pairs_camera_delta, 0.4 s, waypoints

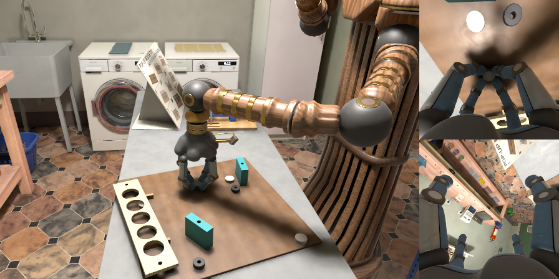R -200 -597 1123, -57 79 22, 26 43 -87, 195, tips 0 -110 179, 109 0 179, 0 109 179, -109 0 179. L -40 133 1011, -2 89 46, 79 30 -54, 25, tips 0 23 177, 23 0 177, 0 -22 177, -21 0 177. Base. Camera 611, 3 -89 -46

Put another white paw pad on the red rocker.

R: position x=+0 y=+0 z=+0 rotation rx=+0.1 ry=+0.1 rz=-0.2 middle middle_x=+0 middle_y=+0 middle_z=+0 ring ring_x=+0 ring_y=+0 ring_z=+0 | L: position x=+2 y=-58 z=-19 rotation rx=+0.3 ry=-0.1 rz=+0.1 grip=-15 thumb thumb_x=+0 thumb_y=-5 thumb_z=-2 index index_x=-8 index_y=+0 index_z=-4 middle middle_x=+0 middle_y=+7 middle_z=-4 ring ring_x=+9 ring_y=+0 ring_z=-4 | base forward=+0 left=+0 turn_left=+0.0
